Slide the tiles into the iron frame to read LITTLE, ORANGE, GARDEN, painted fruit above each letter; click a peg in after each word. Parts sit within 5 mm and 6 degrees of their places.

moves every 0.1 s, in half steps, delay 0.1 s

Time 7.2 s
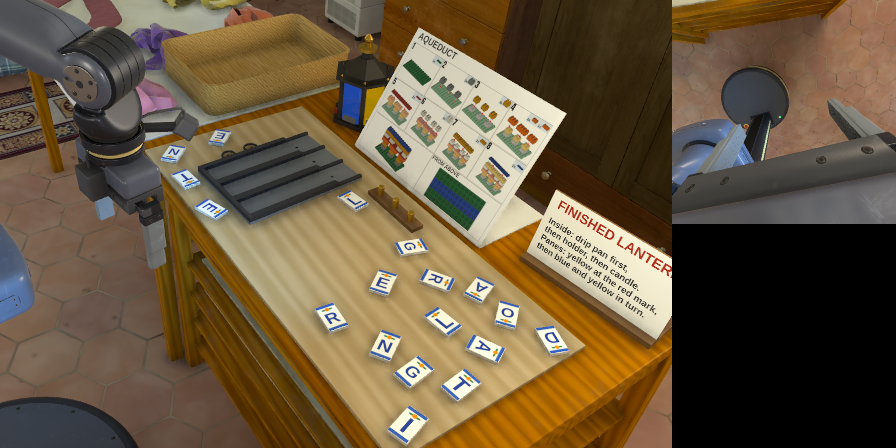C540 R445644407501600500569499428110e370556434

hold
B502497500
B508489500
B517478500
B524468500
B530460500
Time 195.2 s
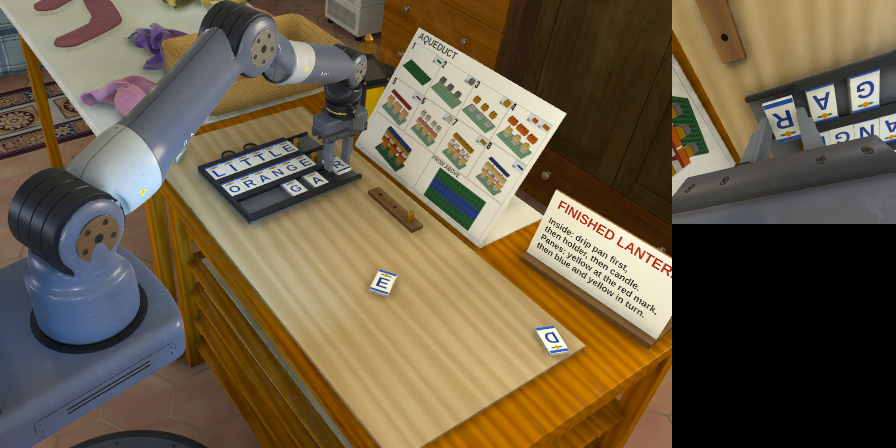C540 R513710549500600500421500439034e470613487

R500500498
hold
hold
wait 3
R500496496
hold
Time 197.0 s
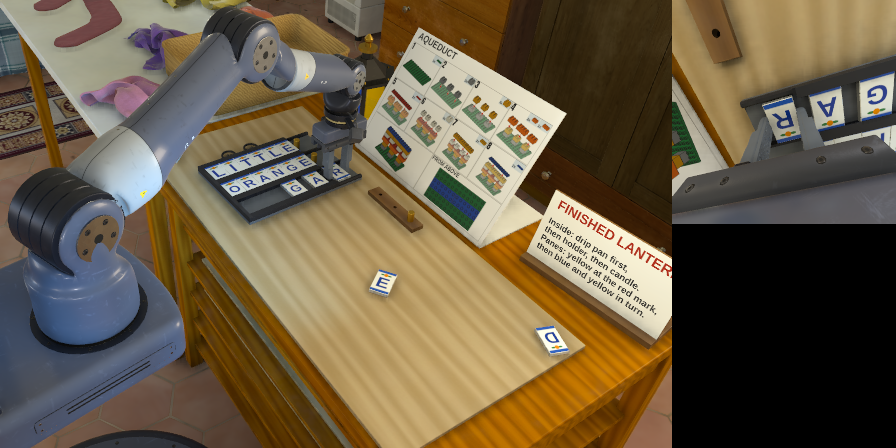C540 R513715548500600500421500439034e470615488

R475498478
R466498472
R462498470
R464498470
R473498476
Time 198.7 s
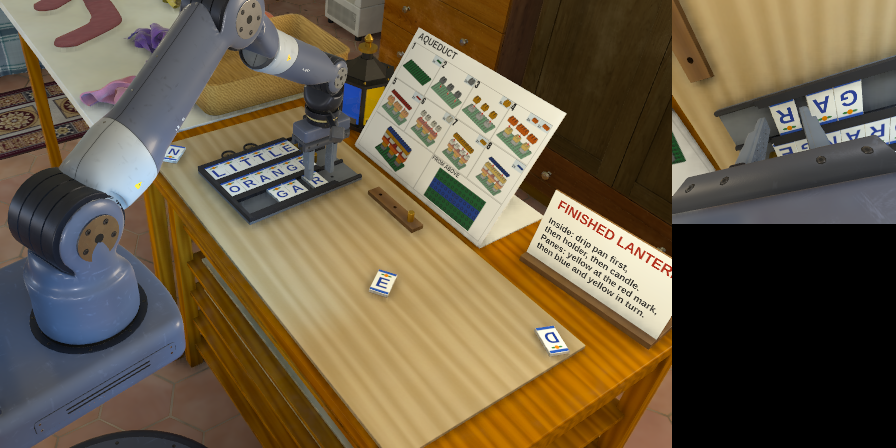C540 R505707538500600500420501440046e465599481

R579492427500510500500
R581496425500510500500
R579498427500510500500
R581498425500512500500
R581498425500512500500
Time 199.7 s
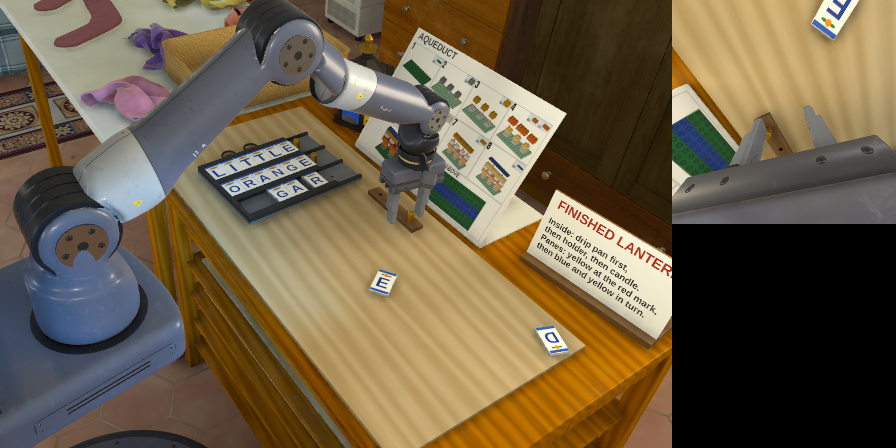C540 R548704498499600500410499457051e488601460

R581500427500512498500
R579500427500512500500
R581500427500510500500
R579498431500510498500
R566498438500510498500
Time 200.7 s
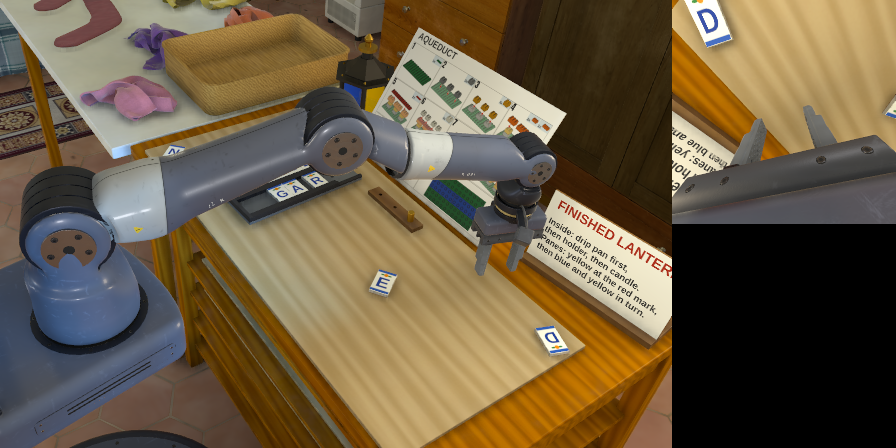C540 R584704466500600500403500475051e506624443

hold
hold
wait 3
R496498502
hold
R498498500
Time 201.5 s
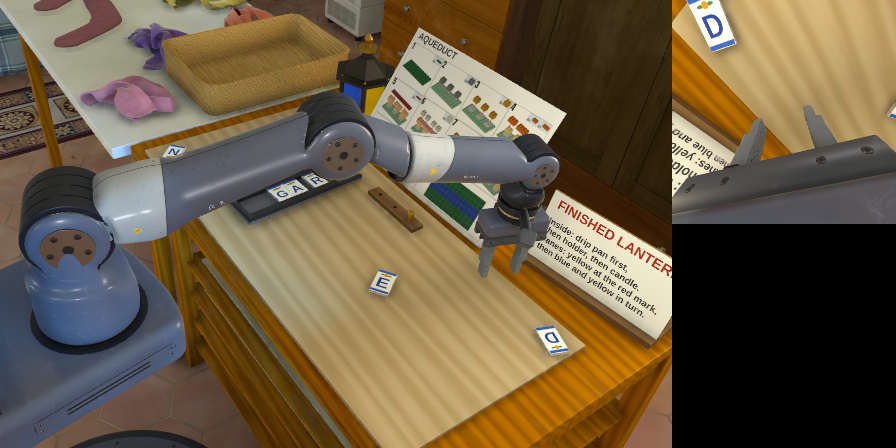C540 R585704466500600500403500475051e506624443

hold
hold
B499496500
B497485500
B495469500
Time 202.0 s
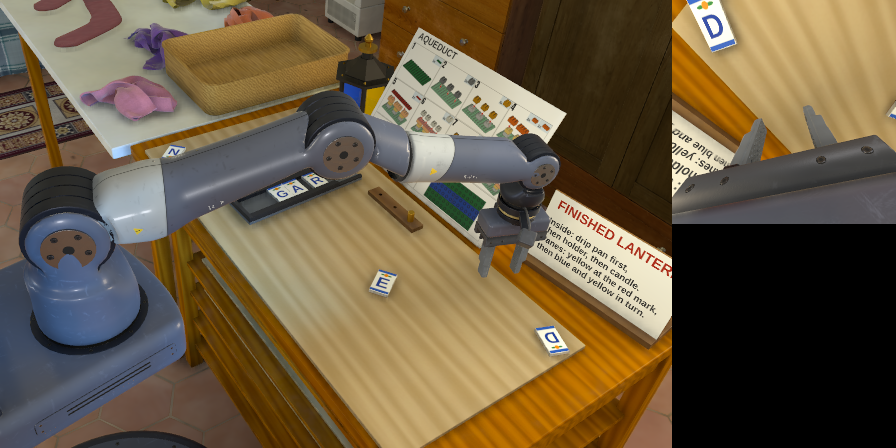C540 R585704465500600500403500475051e506624442

B493456500
B492450499
B491449499
B492455500
B494467500
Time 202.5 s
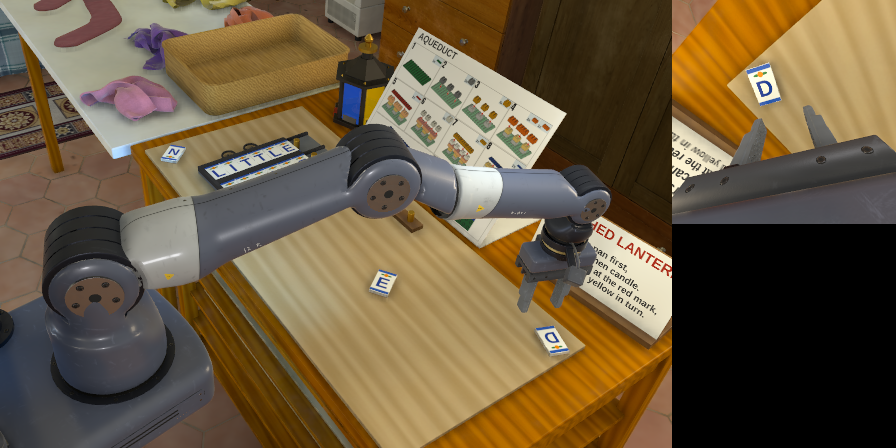C540 R600704443500600500403500476051e520624423

B497482500
hold
hold
hold
hold
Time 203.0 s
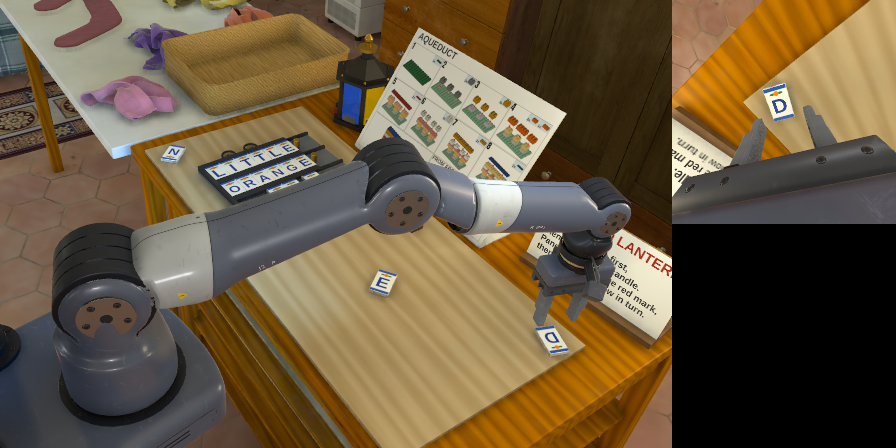C540 R604704438500600500403500475051e525624415

hold
hold
hold
R504508496
R510520495500502500500
R508528495
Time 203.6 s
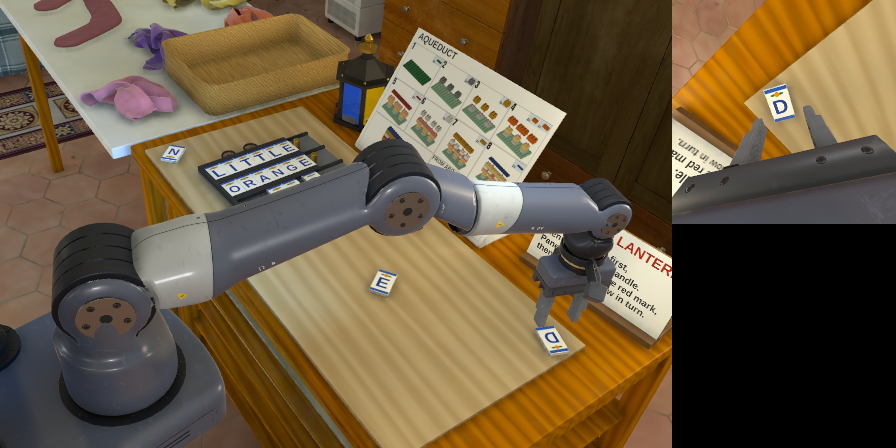C540 R604705438500600500403500476051e525626415

R502530496
R498532498
R498530500
R498524500
R498520500500500500489
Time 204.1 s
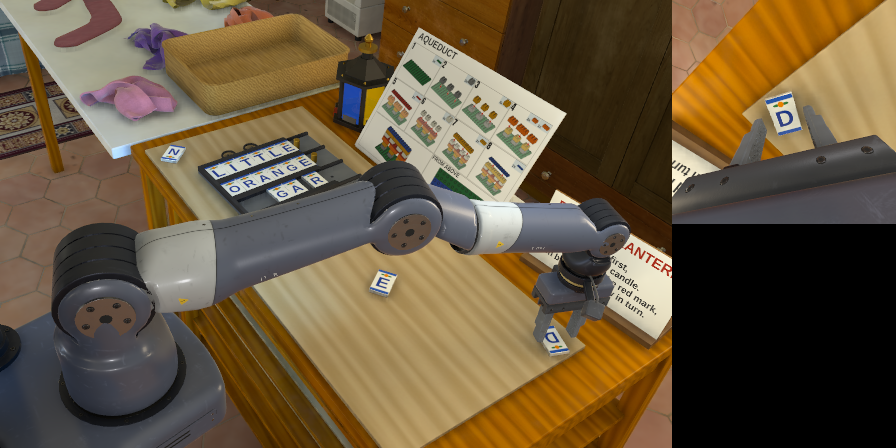C540 R605714437500600500403500476051e527633415

R500510500
R498504500
hold
hold
hold
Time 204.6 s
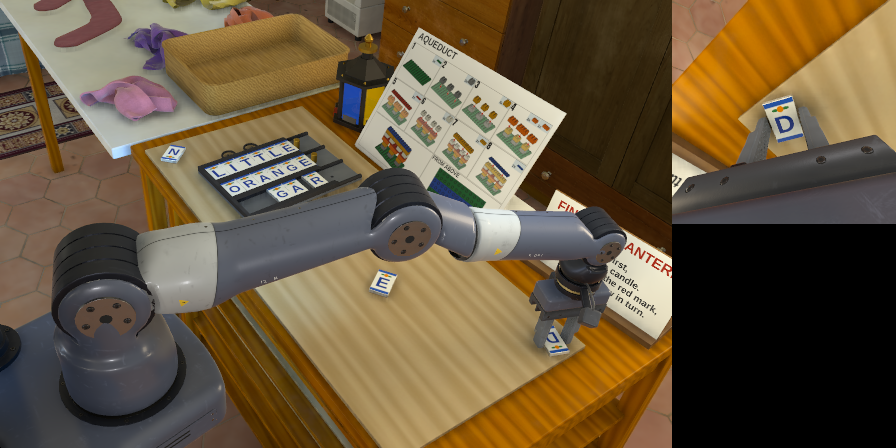C540 R605717437500600500403500476040e527635415

R498500498500500500460
hold
hold
R498498500
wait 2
R500486500
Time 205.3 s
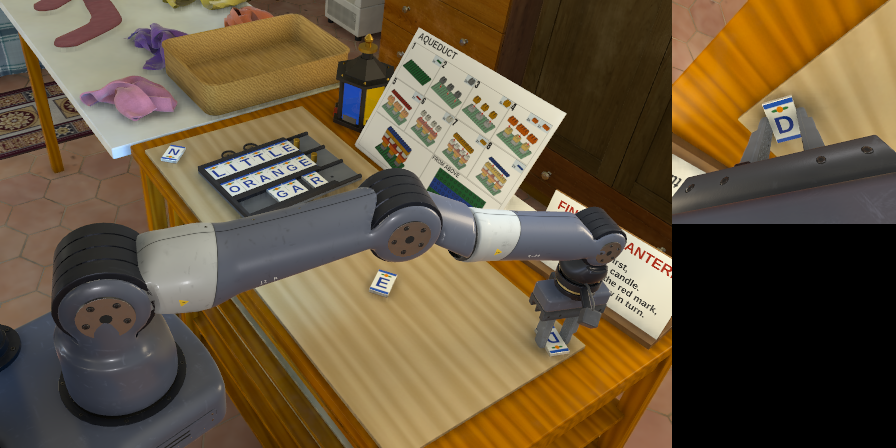C540 R605717437500600500403500476034e527636415

R498472500500498500500
R494456506500482500500
R483448515500462500500
R466452538500444500500
R446464559500430500500
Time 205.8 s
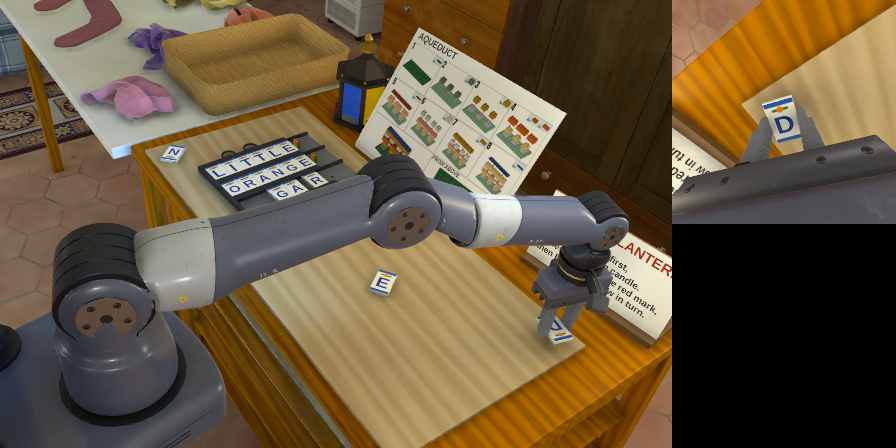C540 R604709439500600500407500463034e526629416

R435480572500424500500
R431492576502424500500
R431498576502424502500
R431498576500424502500
R431498576500424500500
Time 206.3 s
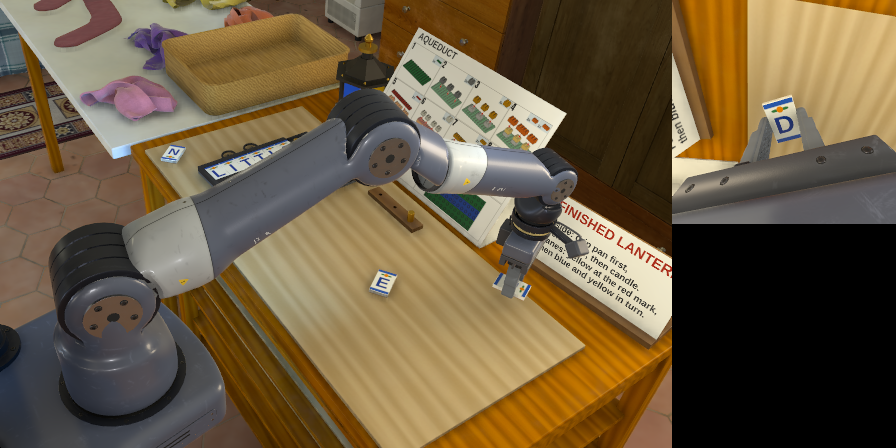C540 R587704458500600500454500411034e517612426

R431498576500424500500
R433498574500424502500
R433498576502424502500
R433498576502424502500
R431498576500422500500
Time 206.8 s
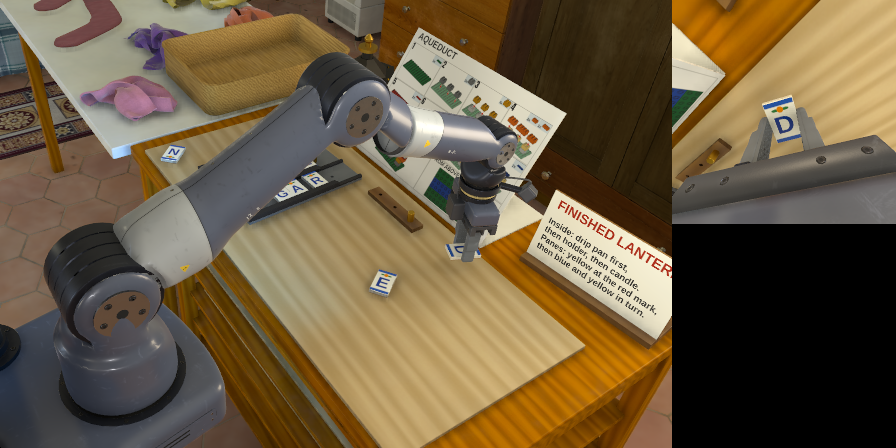C540 R569704480500600500525500403034e507607437

R433498576500424500500
R431498578502424502500
R433498576502424502500
R433498576500422500500
R433498576500424500500
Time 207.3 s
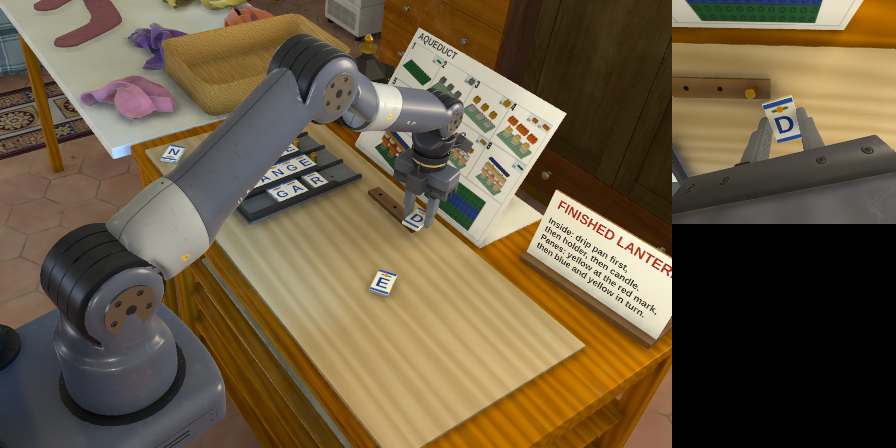C540 R550704502500600500584500445034e497607448

R431498576502424500500
R433498576502422500500
R437498570500424502500
R446500559500424502500
R459498545502426500500
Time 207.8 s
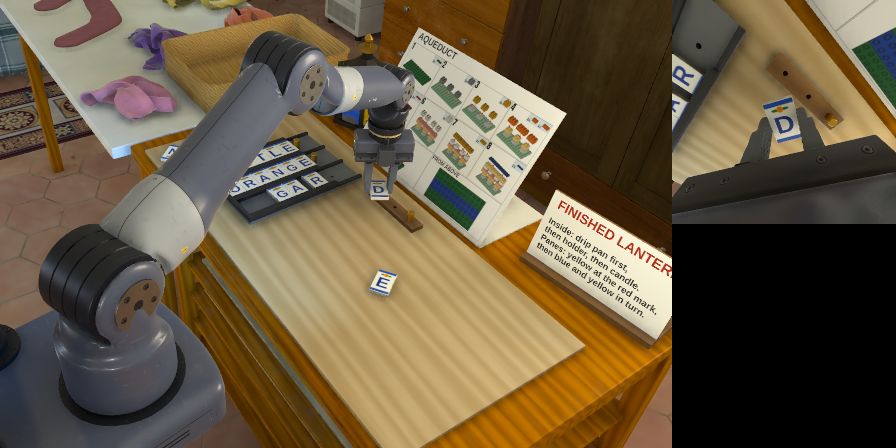C540 R532704523500600500599500516034e488612459

R472498530502440500500
R481498519500456500500
R489498509500476500500
R496498504500492500500
hold
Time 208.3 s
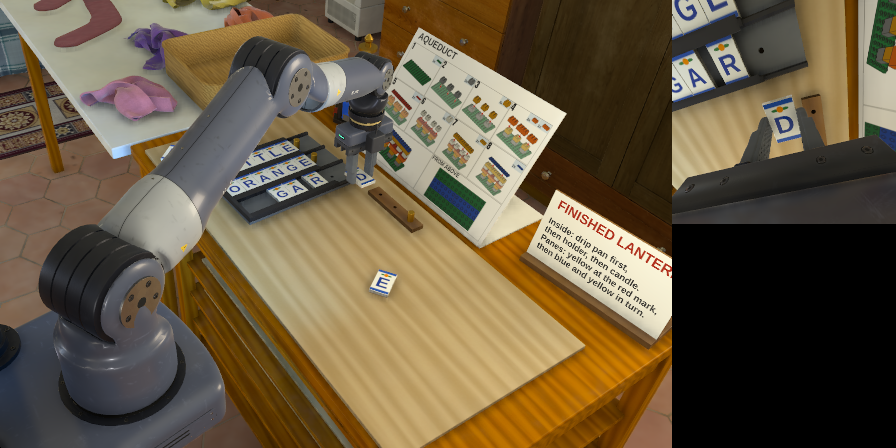C540 R525704531500600500580500561034e484615464

hold
hold
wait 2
R502498494
hold
hold
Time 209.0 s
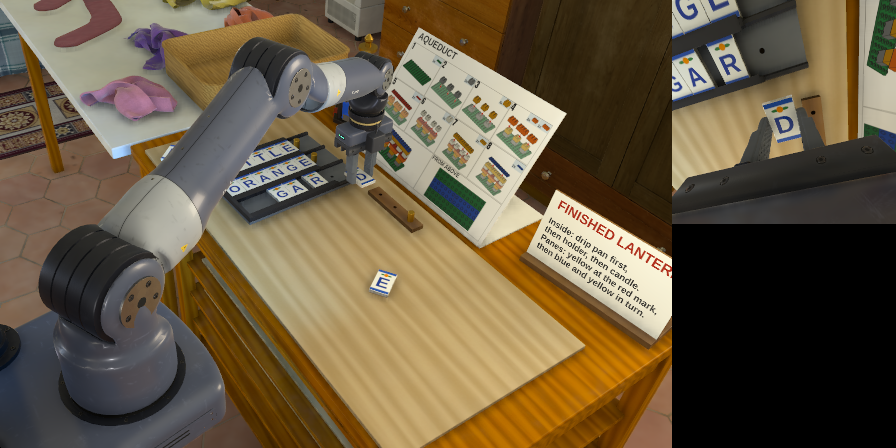C540 R525704531500600500579500561034e484616464

hold
B501505500
B503517500
B506532500
B508541501
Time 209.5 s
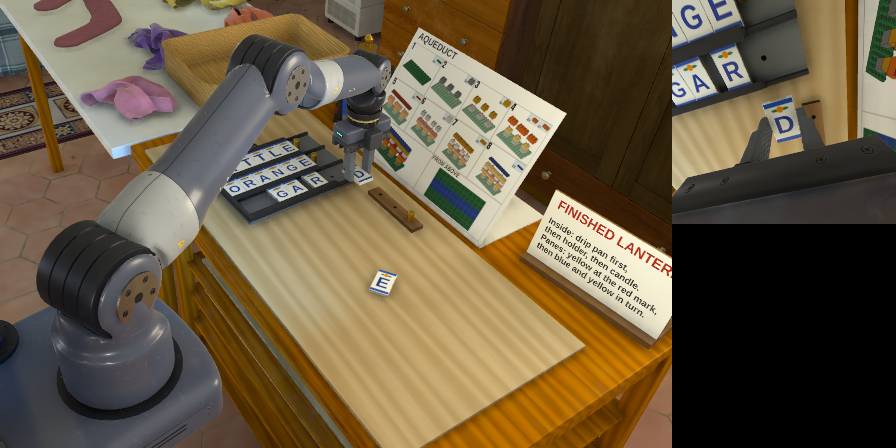C540 R523704535500600500579500561034e482616466

B507541501
B505532501
B503516500
hold
hold
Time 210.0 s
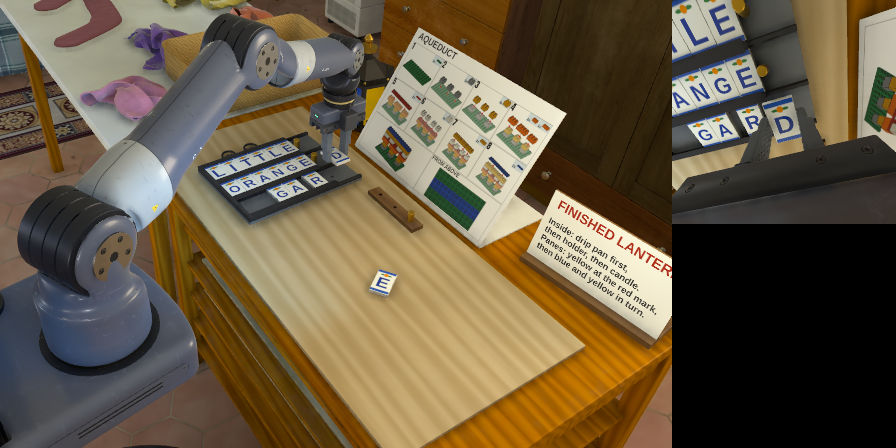C540 R512705550500600499579500561034e472615481

hold
hold
hold
hold
R498510498
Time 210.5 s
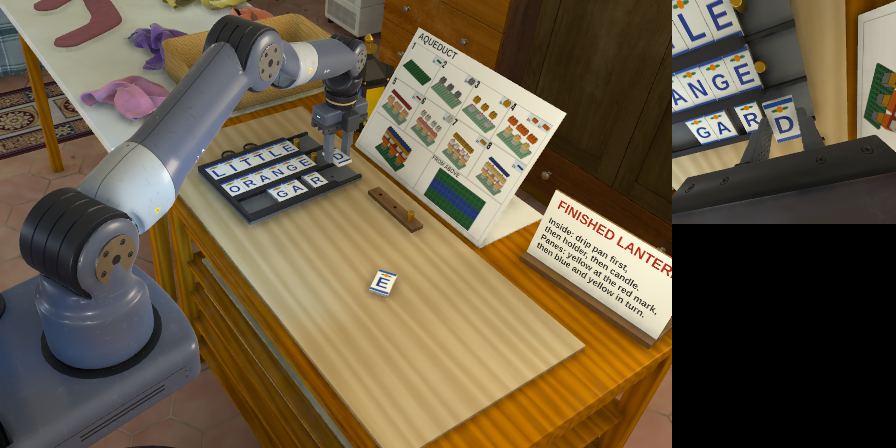C540 R513704549500600500579500561034e472616481

R498524498
R498528498
R500520498
R500510498
R500504498
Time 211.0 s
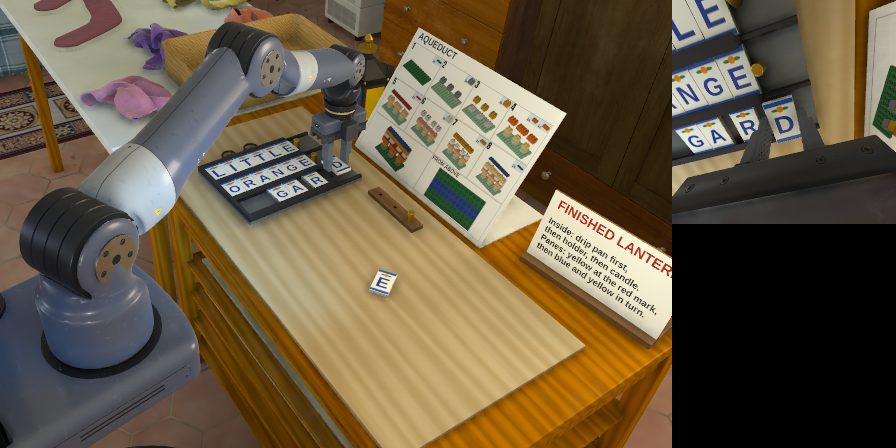C540 R513710549500600500579500561034e472618482

hold
hold
hold
R500506496
R502514494
R502516496
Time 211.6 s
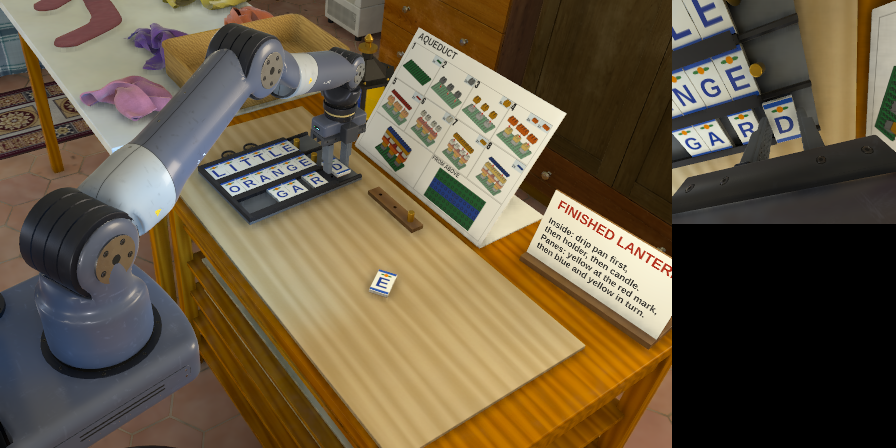C540 R513712549500600500579500561034e473619482

R500510498
R498506498
R498504496
R495502492
R487498487
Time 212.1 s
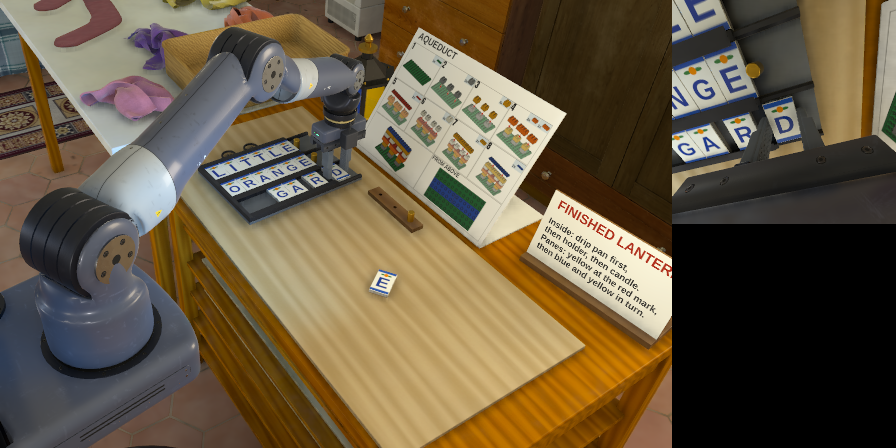C540 R513715549500600500579500561034e473621483

R475498478
R468498472
R462498468
R464498470
R471498476
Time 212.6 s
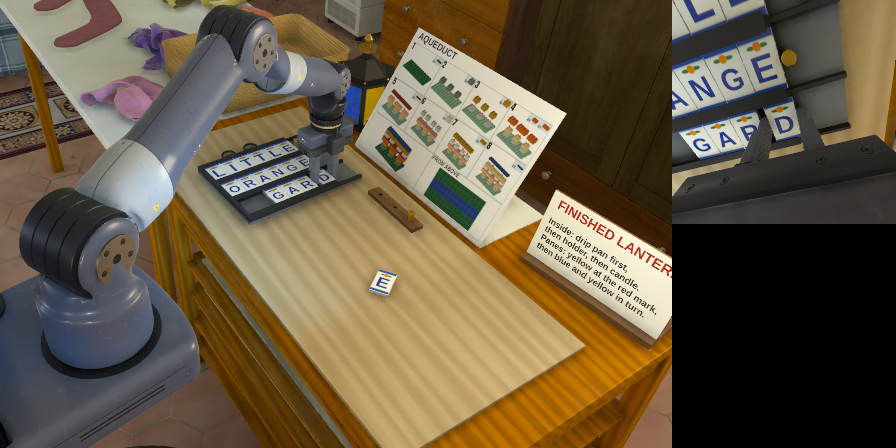C540 R505715542500600500579500561034e470612481

R483498485500500502510
R493498492500500502507
hold
hold
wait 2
R500486498
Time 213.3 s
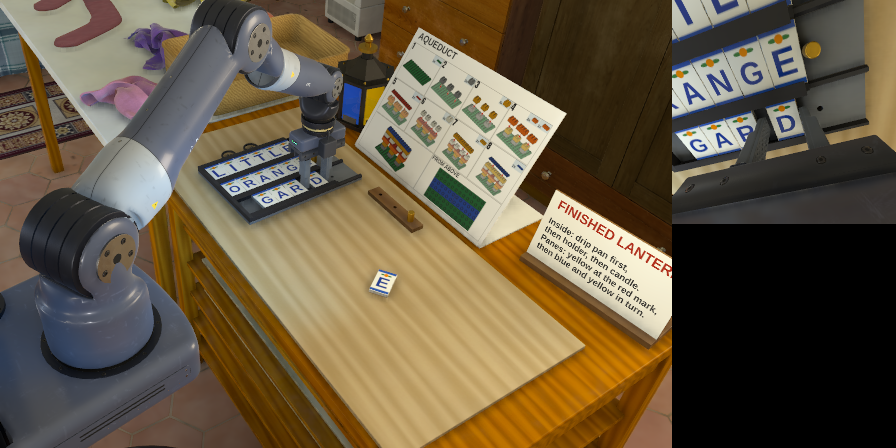C540 R502715540500600500579500561041e468607479

R500474496
R505460486500506500500
R514452471500516500510
R526462442500524498500
R537478418500530500500
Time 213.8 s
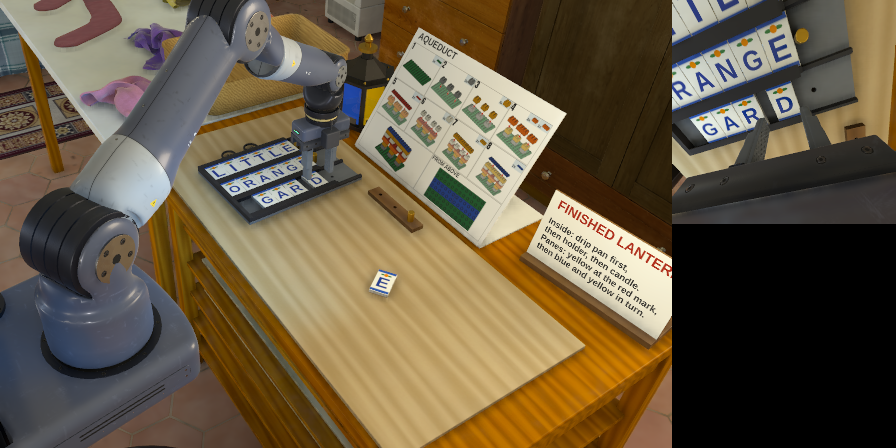C540 R504706536500600500584500555047e468602476

R542488404500534500500
R544496401500534500500
R542498400500532500500
R542498402500532500500
R542498404500534500500
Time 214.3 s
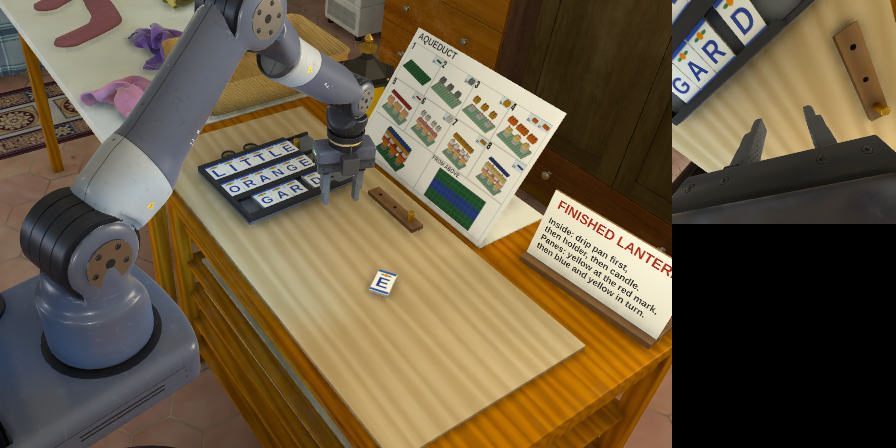C540 R516704510500600501596500526051e474590463

R544498403500534500500
R544498403498532500500
R542498404498532500500
R542502404500532500500
R542506408500532500500
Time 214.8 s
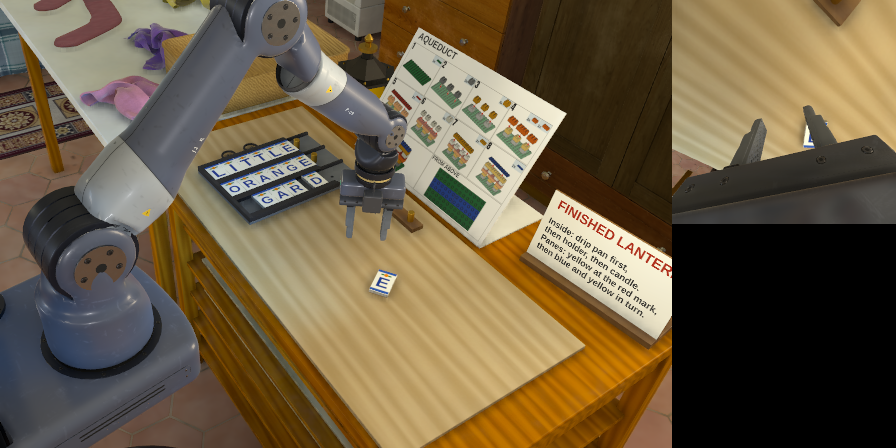C540 R528704483500600500600500494051e481585449

R533516424498532500500
R524524445498532498500
R512526469500526498500
R505522484500518500500
R500514494500510500500
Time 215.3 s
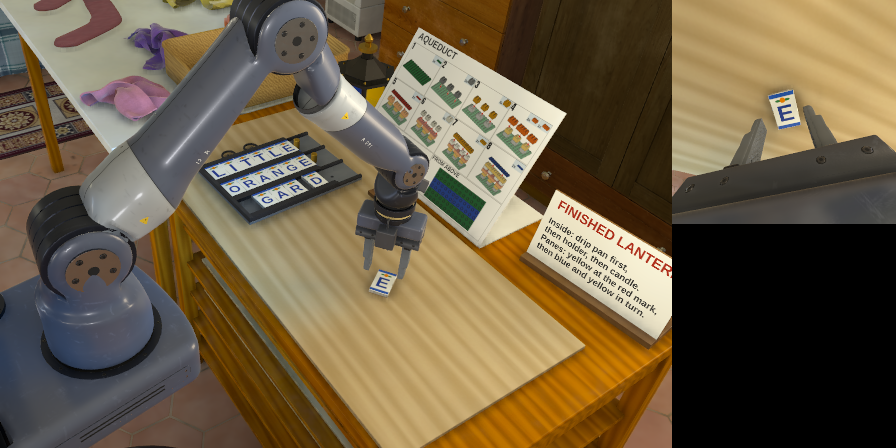C540 R535710467500600501594500467051e487586441

R500506498
R500502500
hold
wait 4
R498498500
hold
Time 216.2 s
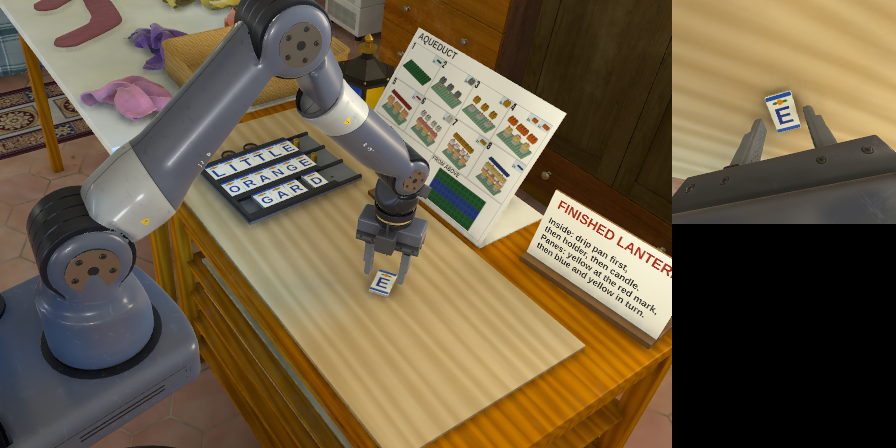C540 R535712467500600500593500464051e489587441

hold
hold
R498510500
R498518500
R498522500
R498520500500500500489
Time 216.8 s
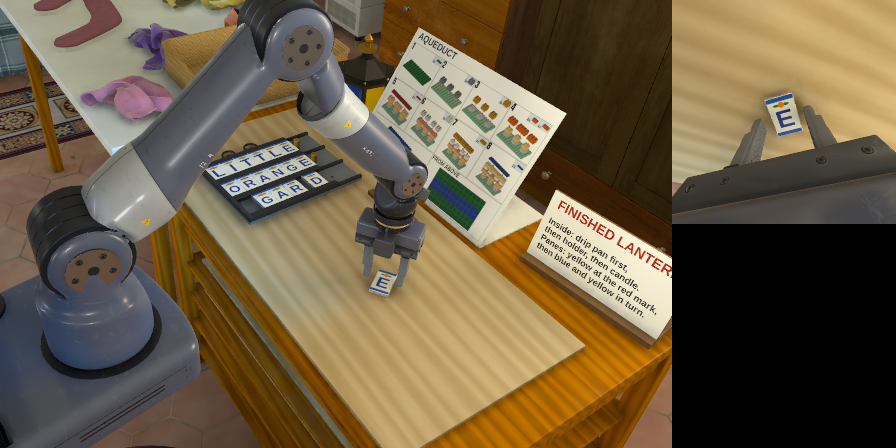C540 R535714468500600500593500464051e490589442

R498512498
R500504498
hold
hold
R498500500500500500460
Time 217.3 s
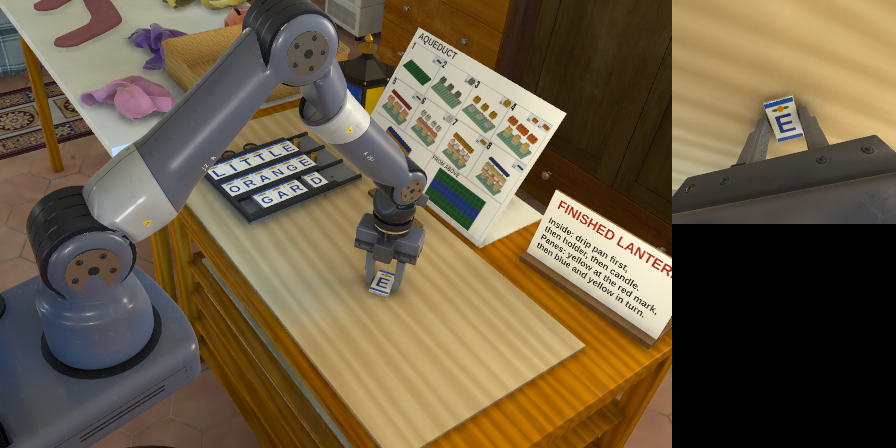C540 R535717468500600500593500464040e491590443

hold
hold
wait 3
R498488498
R498474498
R498458506500494500500
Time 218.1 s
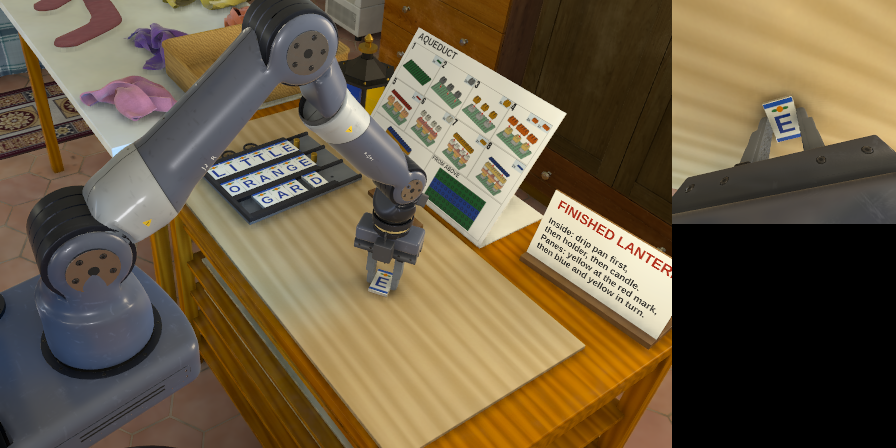C540 R535716468500600500593500464034e490590443

R495450518500486500500
R487454545500478500500
R479464573500472500500
R474482587500470500500
R474492595500470500500
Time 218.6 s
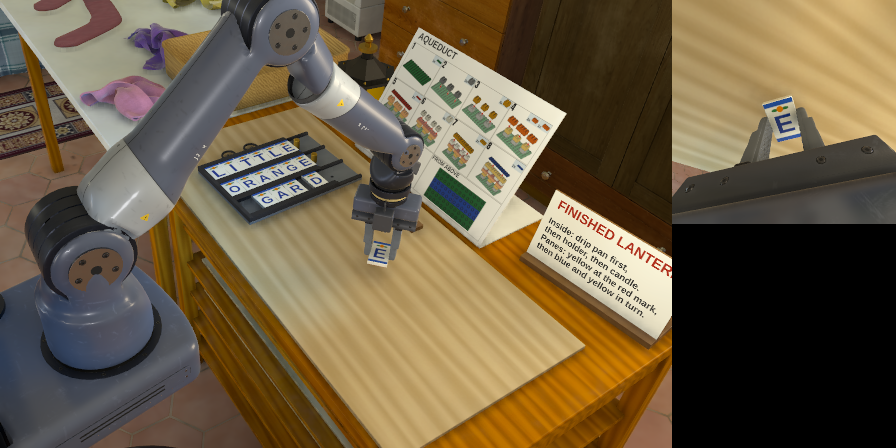C540 R532705477500600500598500479034e484585445

R474498597500472500500
R472500594502472500500
R472500592502470500500
R474498595500470500500
R474498597500472500500
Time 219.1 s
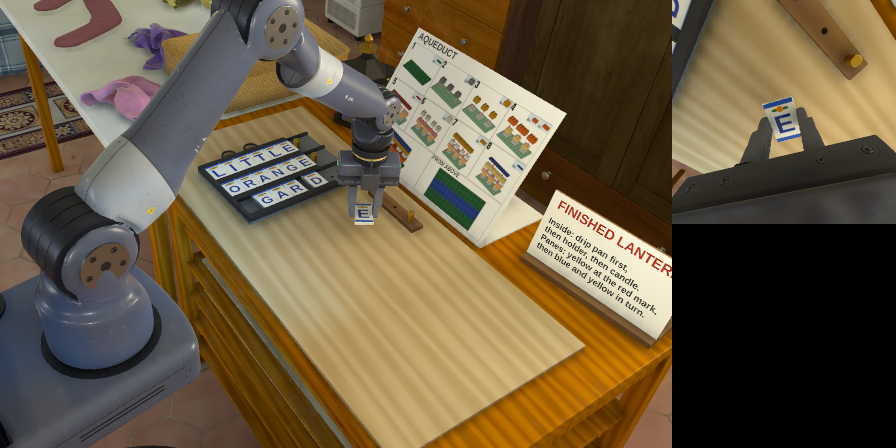C540 R525704504500600500600500508034e479591459

R472498596502472500500
R472500594502472500500
R474500595502470500500
R474502595502470500500
R476506587502472500500
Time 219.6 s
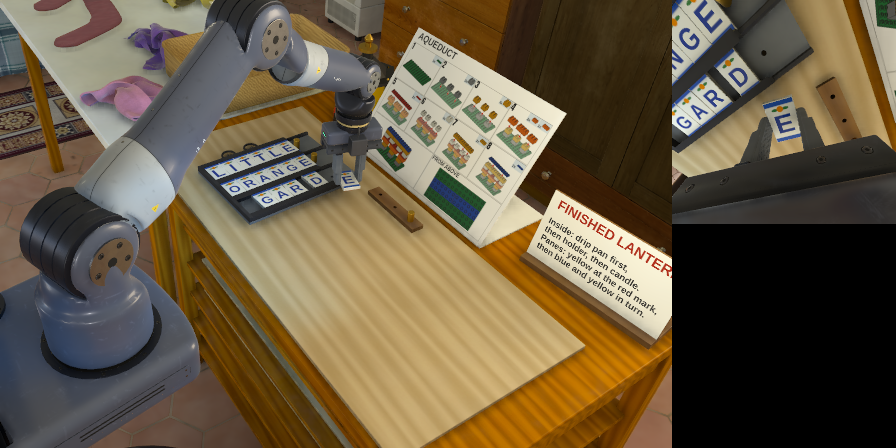C540 R518704531500600500594500535034e475603472

R482514567500472500500
R485520547500472500500
R492522528502476500500
R497520512502482500500
R500510502
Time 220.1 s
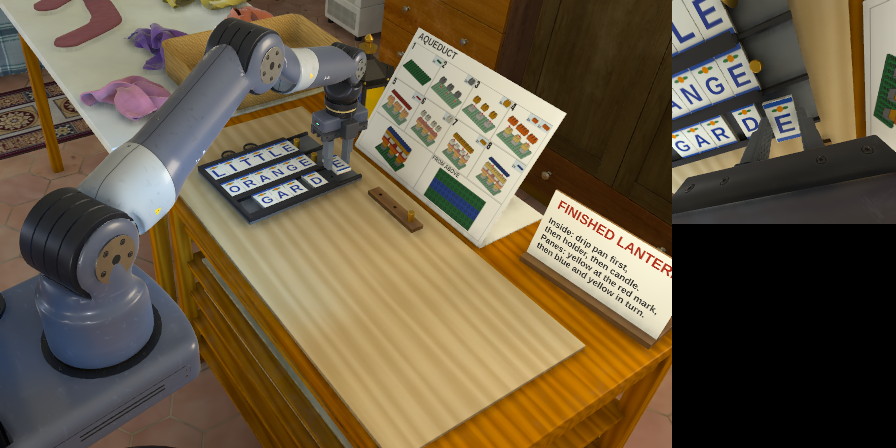C540 R513709548500600500581500558034e473617482

R500504500
R500500498
hold
hold
hold
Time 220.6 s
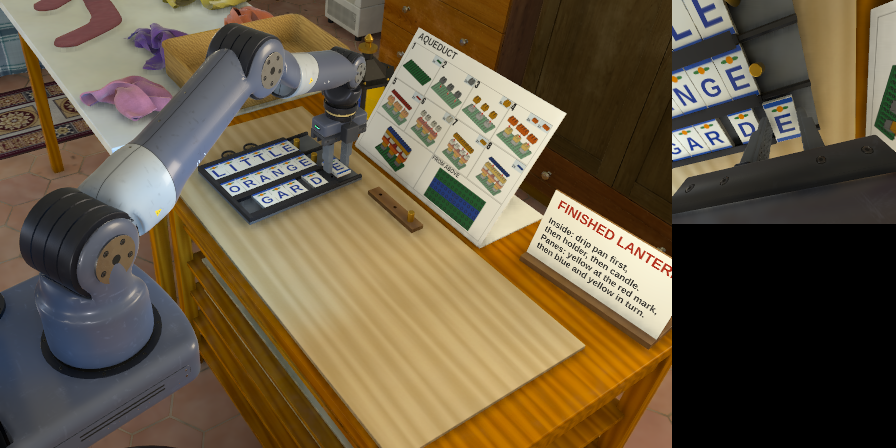C540 R513711549500600500579500561034e473619482

hold
R500498496500498500500
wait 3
R500504498500502500500
R500512498
R500514498
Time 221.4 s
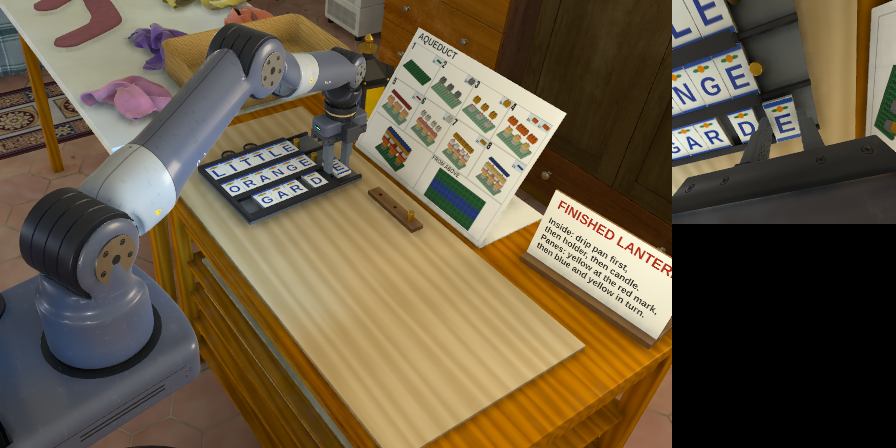C540 R513711549500600500579500561034e473619482

R500510498
R500508496
R498504496
R494500494
R487500489
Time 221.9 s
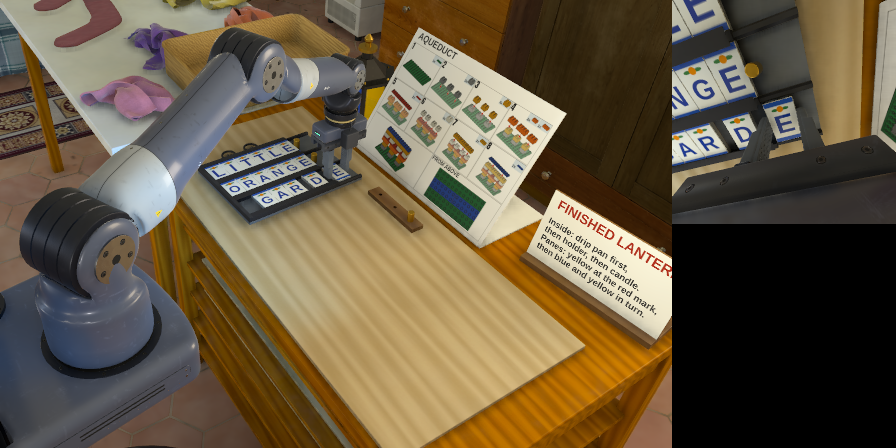C540 R513714549500600500579500561034e473621483

R475500478
R466500470
R462500468
R464500470
R471500476
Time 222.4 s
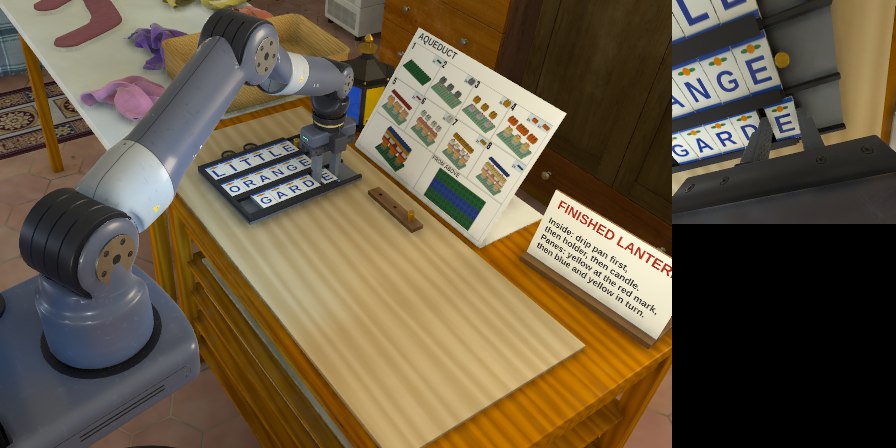C540 R506714543500600500579500561034e470612481

R483500485500500500510
R493500492500500500507
hold
hold
hold
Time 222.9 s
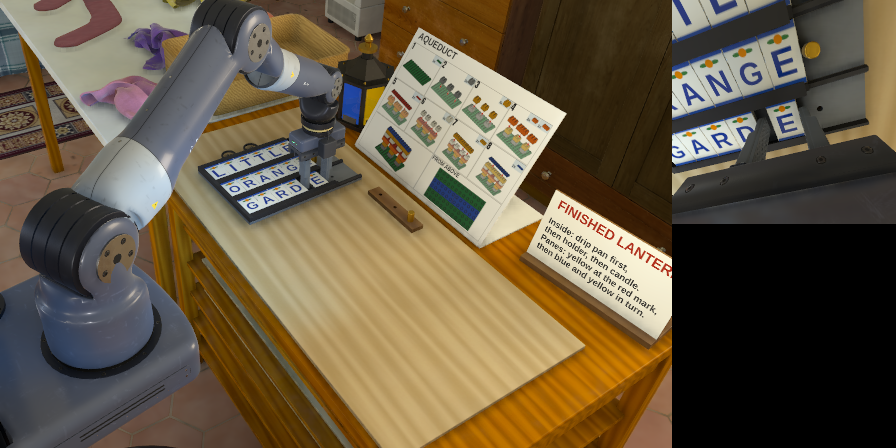C540 R502715540500600500579500561041e468607479

hold
R500486498
R498472498500502500500
R486458501500506500500
R470452506500512500510
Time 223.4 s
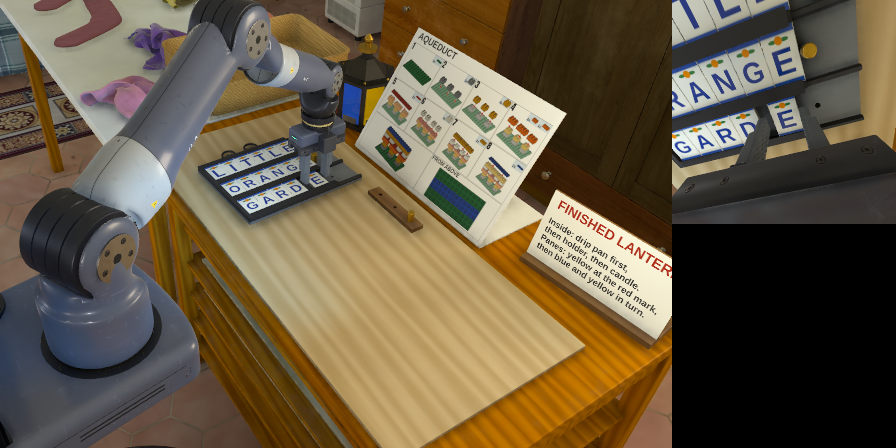C540 R501711540500600500580500560041e468606479

R439462514500520500500
R413478521500524500500
R398490526500526500500
R396496525500528500500
R398498526500528500500
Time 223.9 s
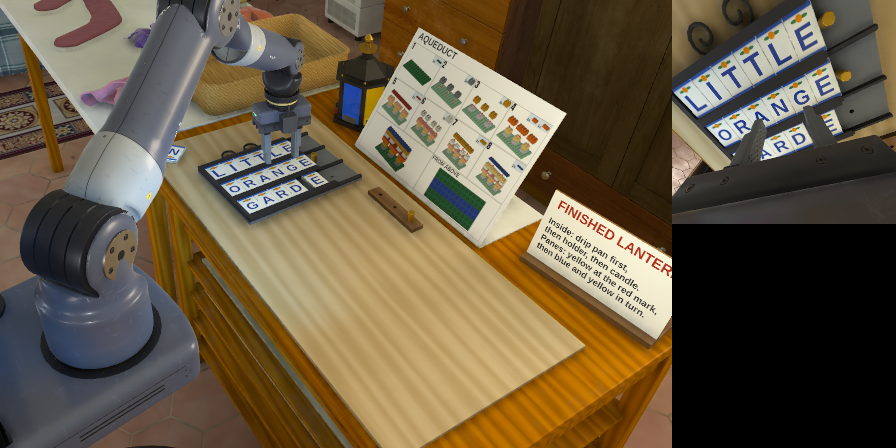C540 R481704546500600500591500542051e457599480

R394498525500528500500
R394498525500526500500
R398498526502526500500
R396498525502526500500
R396498525500526500500
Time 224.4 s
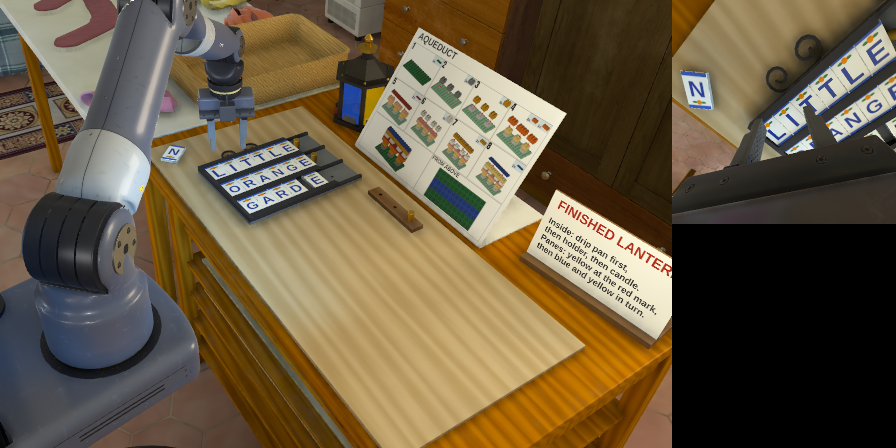C540 R452704554500600500598500517051e442599484

R396500525500528500500
R402504524500528500500
R417514519502528500500
R437524514502526502500
R463526508500520502500
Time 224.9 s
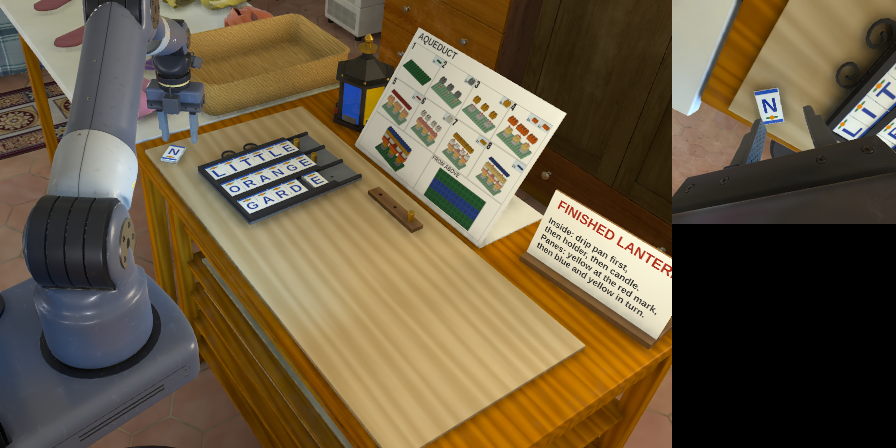C540 R426707560501600500600499491051e428603488

R486522503500514500500
R496514500502508500500
R498506498
hold
R500498498500500500500
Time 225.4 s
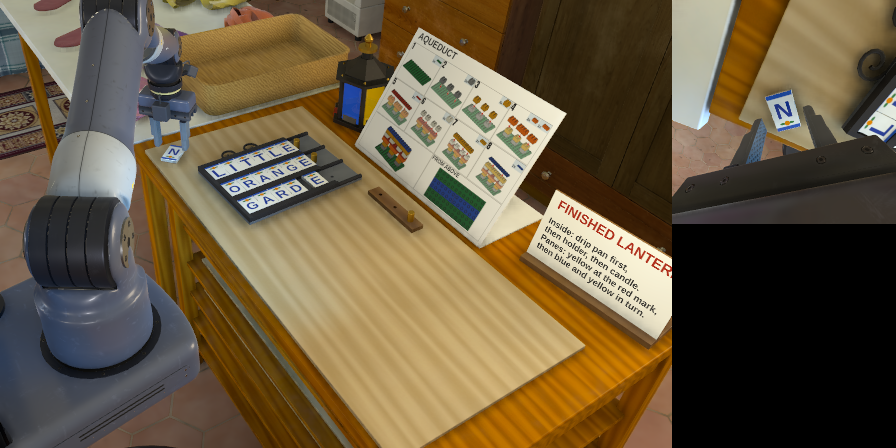C540 R422711562500600500598500482051e425607490

hold
hold
R500508500500502500500
R502520500
R502522500
R500516498500500500489
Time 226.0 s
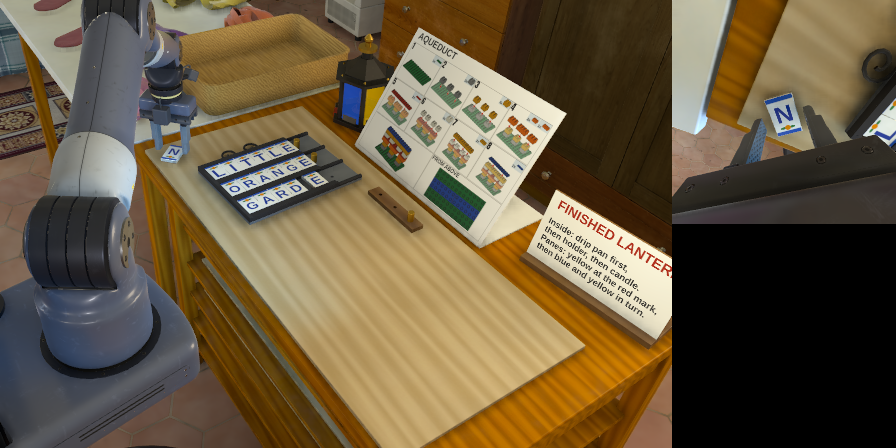C540 R423714562500600500598500481051e425609490

R500512498
R500506498
hold
hold
R500498498500500500460
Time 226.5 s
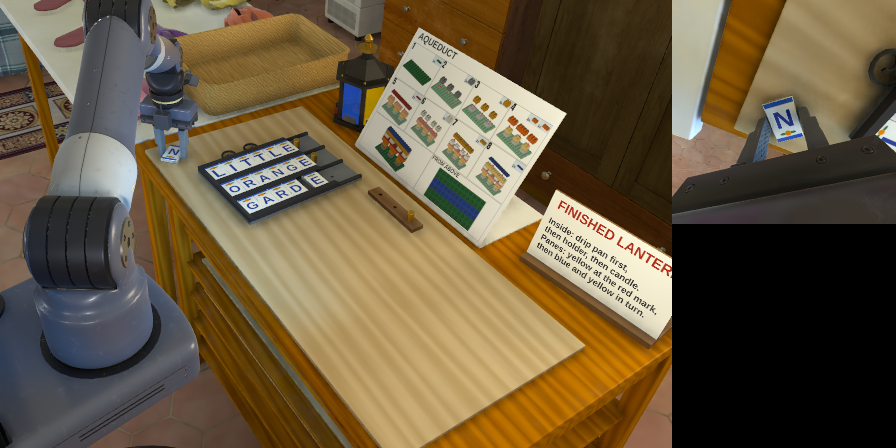C540 R423717562500600500598500481040e425611491

hold
R500498498
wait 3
R500486498
R502472498502504500500
R510456497502516500500
